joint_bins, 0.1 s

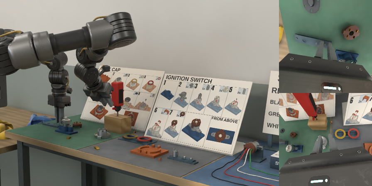R joints 109 41 -121 127 -47 -42 -28, 574 -227 158, 71 15 -69, 21 -98 0, 21. L joints 94 7 -115 73 -68 11 -21, 587 104 32, -1 0 -100, 3 -100 0, 14. Torso joints 758. Base. Camera -707 -1482 491, 75 64 -16, 65 -76 1

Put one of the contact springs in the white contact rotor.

128 128 128 128 128 128 127 48 128 127 128 127 128 128 127 32 128 128 128 128
